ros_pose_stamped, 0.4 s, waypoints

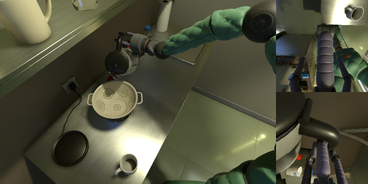R 588 -724 364, 84 -53 -15, 34 27 90, 33. L 568 35 394, 0 0 -100, 0 -100 0, 102. Camera 476 -74 822, 2 -58 -82, -100 -4 1
right_pose: {position: {x: 0.5877, y: -0.7241, z: 0.3642}, orientation: {x: 0.573, y: 0.499, z: 0.188, w: 0.622}}
right_gripper: {position: 0.0333}
left_pose: {position: {x: 0.5684, y: 0.0353, z: 0.3944}, orientation: {x: -1.000, y: 0.000, z: 0.001, w: 0.001}}
left_gripper: {position: 0.1020}

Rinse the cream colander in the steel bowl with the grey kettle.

right_pose: {position: {x: 0.5888, y: -0.7490, z: 0.3892}, orientation: {x: 0.662, y: 0.444, z: 0.277, w: 0.536}}
right_gripper: {position: 0.0000}
left_pose: {position: {x: 0.5678, y: 0.0360, z: 0.3946}, orientation: {x: -1.000, y: 0.000, z: 0.000, w: 0.000}}
